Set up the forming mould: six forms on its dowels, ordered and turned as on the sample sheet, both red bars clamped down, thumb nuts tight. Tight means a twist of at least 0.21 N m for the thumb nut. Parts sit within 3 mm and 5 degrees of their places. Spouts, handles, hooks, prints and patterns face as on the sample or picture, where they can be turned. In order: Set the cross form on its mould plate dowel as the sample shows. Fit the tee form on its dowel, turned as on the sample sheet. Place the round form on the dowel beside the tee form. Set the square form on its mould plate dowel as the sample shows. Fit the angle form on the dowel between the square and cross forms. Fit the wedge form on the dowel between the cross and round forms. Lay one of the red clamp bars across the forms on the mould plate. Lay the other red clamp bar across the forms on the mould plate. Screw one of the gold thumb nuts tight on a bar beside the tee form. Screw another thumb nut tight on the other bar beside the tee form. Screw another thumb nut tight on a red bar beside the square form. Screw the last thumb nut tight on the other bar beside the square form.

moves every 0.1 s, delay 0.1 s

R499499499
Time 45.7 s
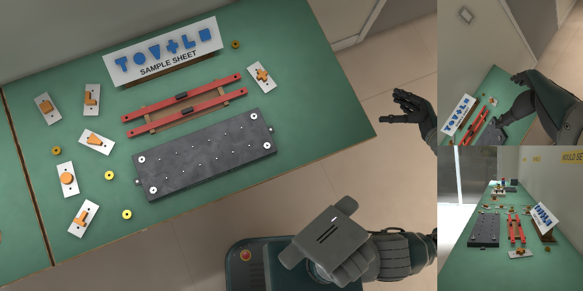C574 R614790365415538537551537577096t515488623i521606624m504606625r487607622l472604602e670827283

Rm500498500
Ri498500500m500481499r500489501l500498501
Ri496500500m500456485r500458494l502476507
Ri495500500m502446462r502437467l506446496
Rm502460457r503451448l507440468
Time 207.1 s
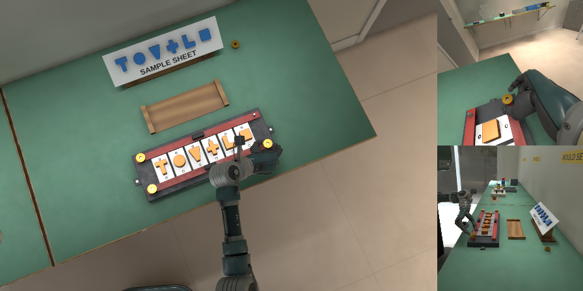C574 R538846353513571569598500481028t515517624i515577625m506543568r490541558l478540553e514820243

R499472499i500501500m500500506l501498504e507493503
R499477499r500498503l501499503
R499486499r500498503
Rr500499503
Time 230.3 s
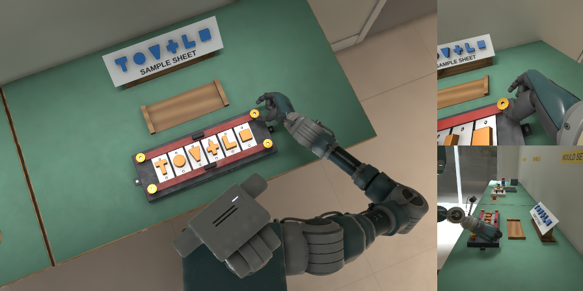C574 R526851382430571508512501599025t511516625i515570626m506543574r490540566l479539560e614803297

R515501467e518490470
R542499483t500501500e529471479
R540500513e520472504
R525505534i498494499e504485523
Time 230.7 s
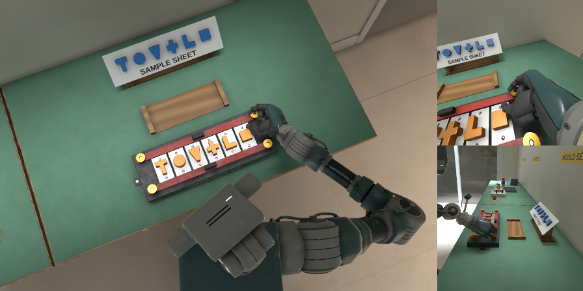C574 R527850373429570509511499599020t516525624i518575627m506543574r490540566l479539560e619800290

R488504531i498497499e485508528
R458499516
R457498485i499500500
R476500468t509511500
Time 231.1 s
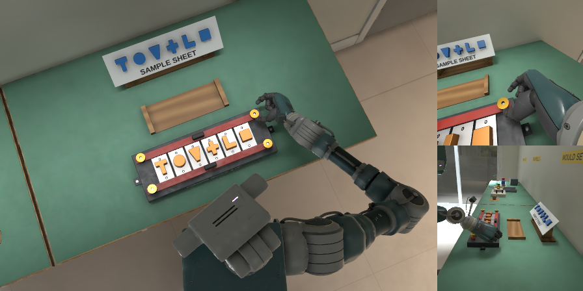C574 R526851382430571508512501599025t511517625i516569625m506543574r490540566l479539560e614803297

R515501467t503505499
R542499483t501501500
R539500513
R525505535t499498500i497494498
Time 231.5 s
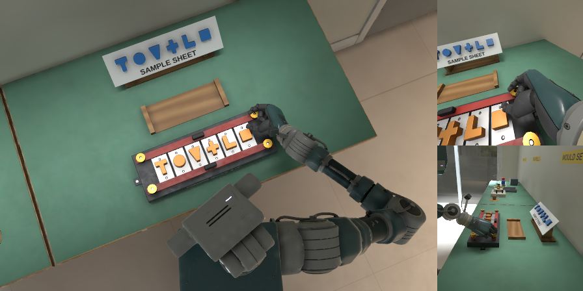C574 R529850373429570509511499599021t516525624i518578627m506543574r490540566l479539560e620797291

R489504532t499499500i497496499
R458499516i499500500e474523521
R457499485
R475500468t508512500
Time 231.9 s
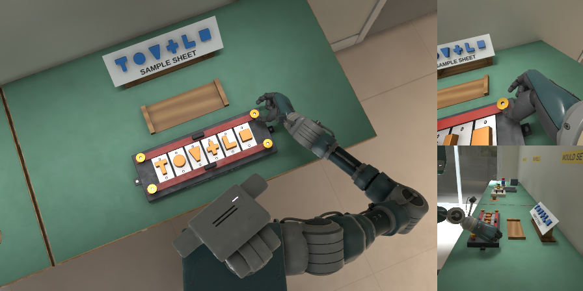C574 R529851382430571508512501599028t509514624i515569625m506543574r490540566l479539560e616800298

R515500467t502505500
R542499481t500501500
R540500503
R529505517i498493499
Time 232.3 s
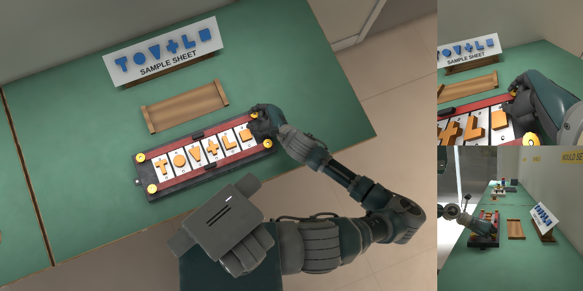C574 R529850373429570509511499599022t516525625i518579627m506543574r490540566l479539560e621797290

R512504514i499493499
R501499508i499498499
Ri499500500
Ri499501500
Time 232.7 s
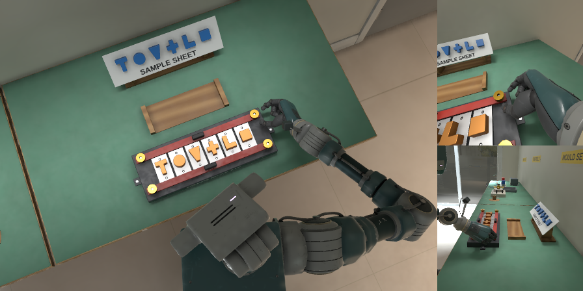C574 R535851378430571509513500599017t515524625i516569625m506543574r490540566l479539560e621795292

hold
hold
R499500508
R495500516
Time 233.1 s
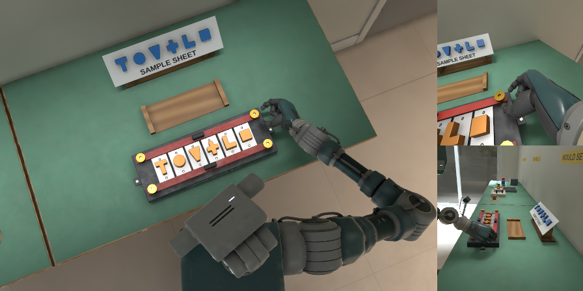C574 R535851378430571509513500599018t515524625i515570625m506543574r490540566l479539560e621795292

R475499517e485512519
R457500507e476524516
R458499484
R475501468t511511500
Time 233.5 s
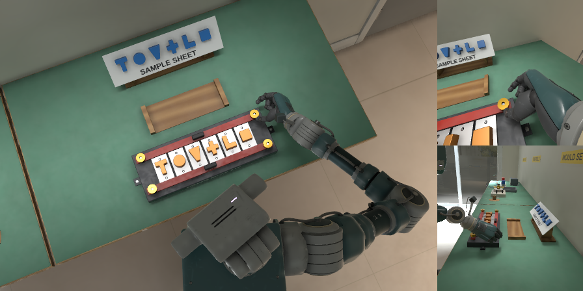C574 R529851382430571508512501599027t506514624i515570625m506543574r490540566l479539560e617799298

R514501467t504505500
R542499481t501501500
R540499503t498499500
R528505518t497497500
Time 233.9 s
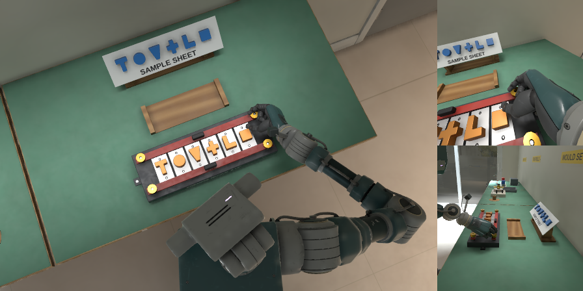C574 R526850372429570508511499599018t517526624i519574627m506544574r490540566l479539560e619800290

R507503516t499499500i495491498
R484503509500500500500
R479501503500493499500i500499500
R487499502500486499500
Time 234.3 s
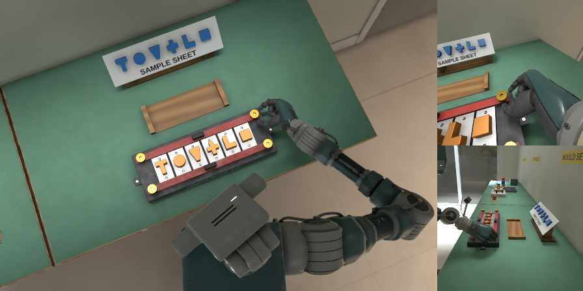C574 R532852378429570509512500599018t515524624i515570625m506543574r490540566l479539560e619798293

R498498502500483500500
R500499501500484500500
R502499501500489500500
R502498500
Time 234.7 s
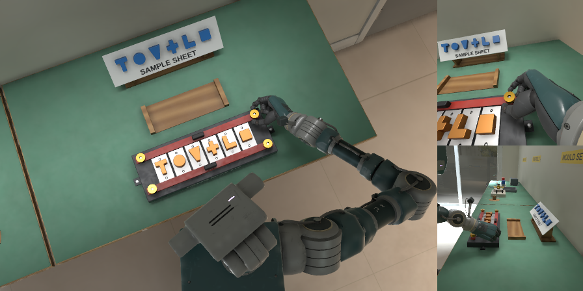C574 R528852378429571493491500600018t515524624i515570625m506543574r490540566l479539560e621787306

R501499499
R499499497500499500500
hold
hold
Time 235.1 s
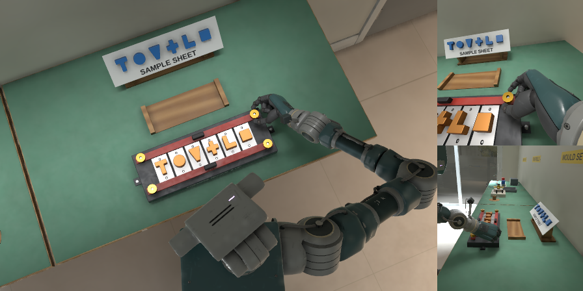C574 R530852379430571490486500599018t515524624i515570625m506543574r490540566l479539560e621780311

hold
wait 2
R497499498
hold
R497500498
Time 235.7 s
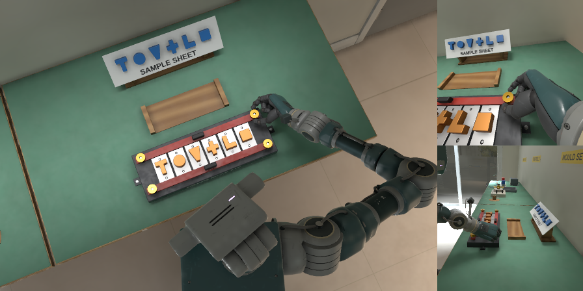C574 R529852379430571490486500599018t515524624i515570625m506543574r490540566l479539560e621781311

hold
hold
R500500499t500502500i500498500
R500501499t500505500i500495500
R500500499t500505500
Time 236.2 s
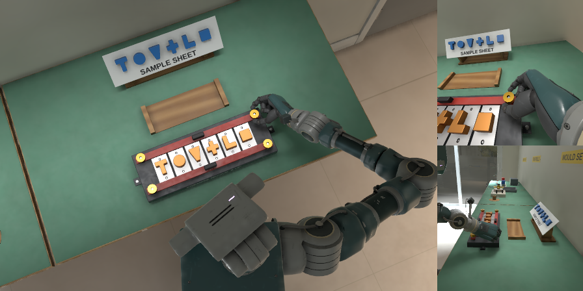C574 R529852379430570490486500599018t515524624i515570625m506543574r490540566l479539560e621781311

Rt500505500i500497500
R499499498t500506498i500493498
R498499498t501517494i502482494m500500498r500500498l500500498
R498499497500504500500t503527490i505472489m500500497r500500497
R499499496500509500500t503530489i506470488m500500497r500500497l501500497
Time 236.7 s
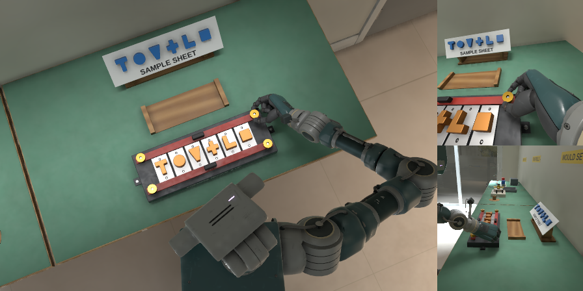C574 R529852379430571490486500599012t515528624i515566625m506543573r490540565l479539559e621783309

R499499496500512500500t503529489i503471488m500500497r500500497
R500499497501514499500i502470487m500500497r500500497l501501497
R500500496500517500500m500500497r500500497
R500500496500519500500m500500497r500500497l500500498
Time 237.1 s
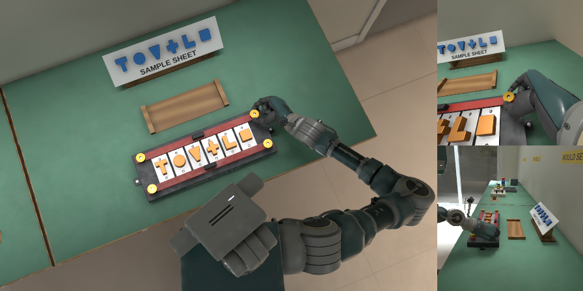C574 R529852378429571502503500600009t513530623i516566625m506544569r490540561l479539555e619797296

R500500497500521500500t506526490m500500497r500501497l500500498
R500500497501521500500
R500501496501521500500t507525490m500500497r500501498l500501498
R500501497500517500500
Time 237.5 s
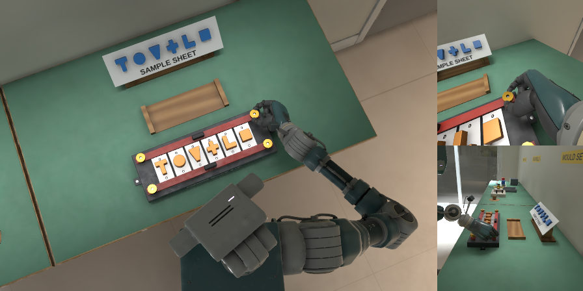C574 R529852378432571519528500596009t512531623i517566625m506544566r490541558l479540553e613809286

hold
Rt509525490m500501499r500501499l500501499
hold
hold
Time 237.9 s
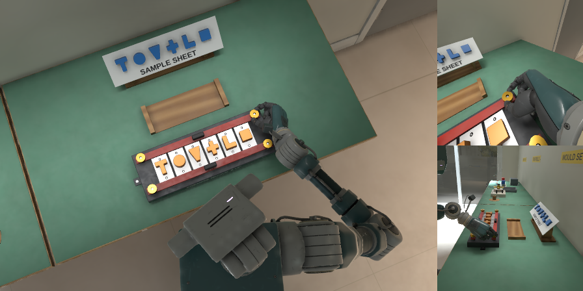C574 R529852378435570529541501591009t512531623i517566625m506544563r490542556l478541551e607815281

R500500498500505499500r499501499l500501500
R500500498500510499500
R499500497500512500500
R499500497500512500500t510526490
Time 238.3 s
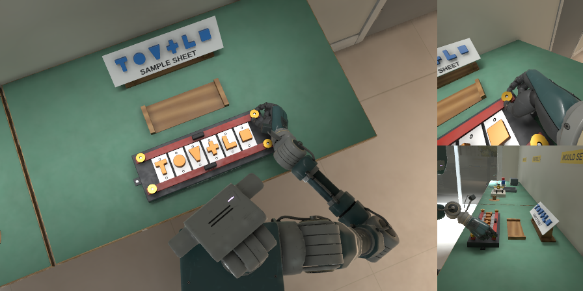C574 R529852378438571534548500588009t513531623i518566625m506545563r490543556l478542551e602819278

R499501498500508500500
hold
R500500499
hold
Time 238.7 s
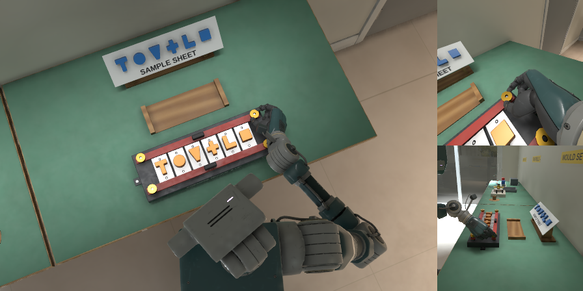C574 R529852378441571539556501583009t513531623i518566625m506545563r490543556l478542551e598822276

Rt508520493i501477491
Rt503507498i500492498
Rt500499500i501500500
R499499499t500499500i501501500
Rt500499500i501502500
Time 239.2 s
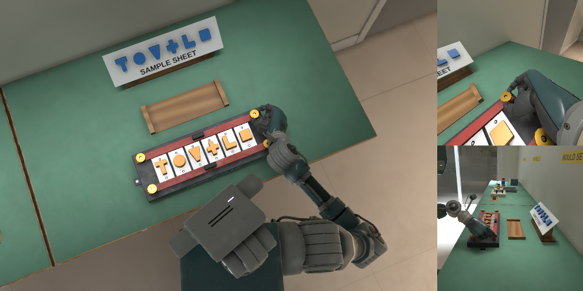C574 R530852378441571539556501583012t514528623i518567626m506545563r490543556l478542551e599822276

Rt500499500i500502500
R498496499t501494500i500506500m500500502r500499501l500499501
R499487499t501486500i498511500m500499506r501497503l500500503
R502477500t501482501i498515500m500500506r500498506l500499504
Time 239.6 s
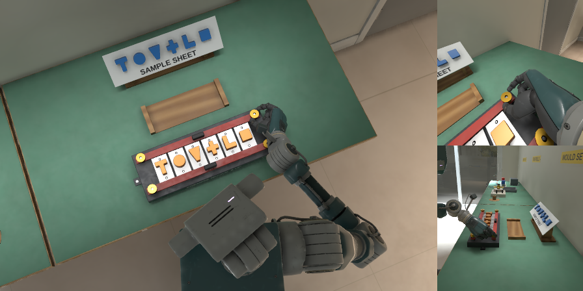C574 R530850378441571539556501583023t514521624i517574626m506544565r490541557l478541552e599822276

R512467504t501483501i498516500m500500506r500499504l501498506
R525462509i499510500m500500506r500500503l501498503
R537464514r500501504l500500502
R543470517l500500502e537466509
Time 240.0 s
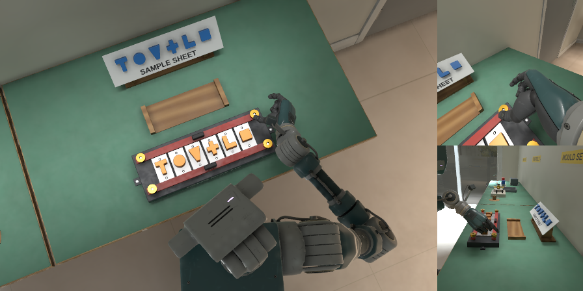C574 R539836382441571539556501583046t515505625i516589626m506544573r490540563l478540557e607815281

R541478516r500500502l501499502e533466507
R536484514r500500502e527470503
R527490510e518478501
R519493508r500500501e513484500
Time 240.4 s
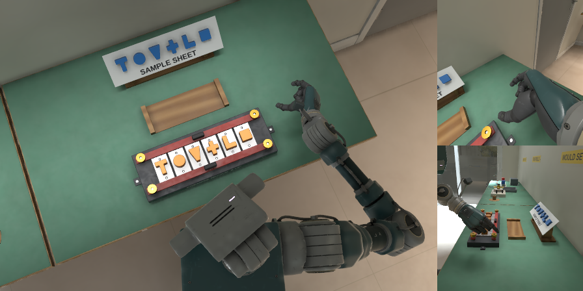C574 R553830388441571539556501583047t515504625i516589626m506544574r490540565l479539559e617805283

R510497504501500500500
hold
hold
hold
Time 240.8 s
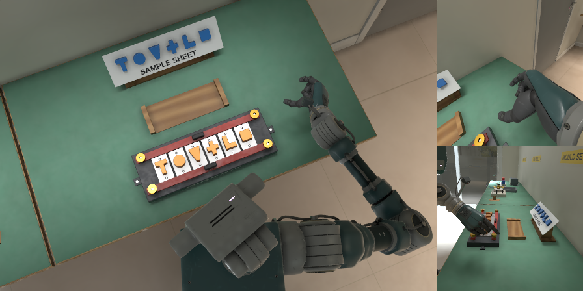C574 R557829390441571540556500583047t515504625i516589626m506544574r490540566l479539559e620801283

hold
hold
R499500499
R500500499
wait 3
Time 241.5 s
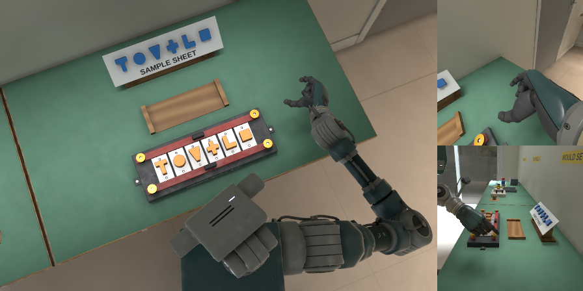C574 R557829390441571540556500583047t515504625i516589626m506544574r490540566l479539559e620801282

hold
hold
hold
hold
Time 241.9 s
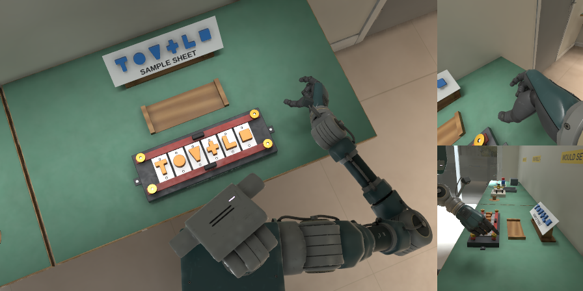C574 R557829390441571540556500583047t515504625i516589626m506544574r490540566l479539559e620801282

hold
hold
hold
hold
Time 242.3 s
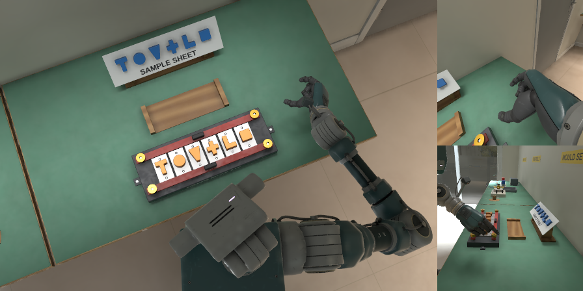C574 R557829390441571540556500583047t515504625i516589626m506544574r490540566l479539559e620801282

done
